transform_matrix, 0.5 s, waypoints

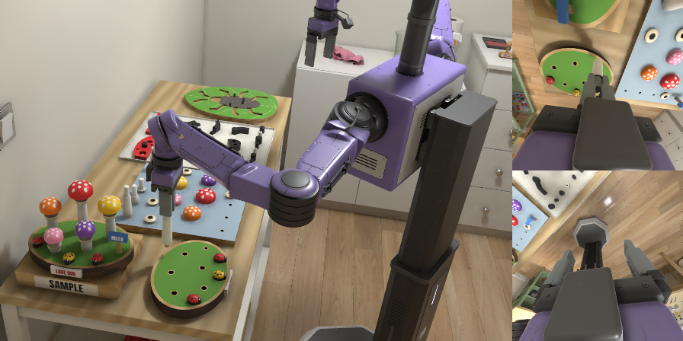R 397 -150 359, 0 0 -100, 0 -100 0, 94. L 354 530 166, 1 0 -100, 49 -87 1, 13. Camera -463 1342 983, 49 -70 -52, -79 -61 8
right matrix: 1.000 -0.001 -0.001 0.397 -0.001 -1.000 0.000 -0.150 -0.001 0.000 -1.000 0.359; gripper: 0.094
left matrix: 0.872 0.489 0.006 0.354 0.489 -0.872 -0.002 0.530 0.005 0.005 -1.000 0.166; gripper: 0.013

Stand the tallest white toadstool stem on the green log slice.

right matrix: 1.000 0.002 0.000 0.397 0.002 -1.000 0.000 -0.149 0.000 0.000 -1.000 0.358
left matrix: 0.875 0.484 0.003 0.296 0.484 -0.875 -0.001 0.575 0.002 0.002 -1.000 0.155; gripper: 0.000
